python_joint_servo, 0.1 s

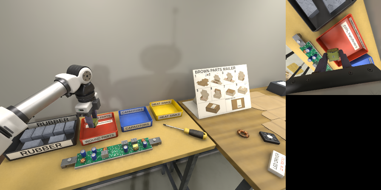R joints -65 104 77 99 73 100 67, 717 111 949, 0 -1 -100, 97 -25 0, 37. Torso joints 522. Base. Camera 258 -19 1338, 84 -18 -51, -21 -98 0
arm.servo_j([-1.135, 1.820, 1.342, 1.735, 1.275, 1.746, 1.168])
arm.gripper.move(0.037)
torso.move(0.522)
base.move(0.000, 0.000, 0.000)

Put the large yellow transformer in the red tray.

arm.servo_j([-1.104, 1.786, 1.389, 1.657, 1.337, 1.731, 1.303])
arm.gripper.move(0.026)
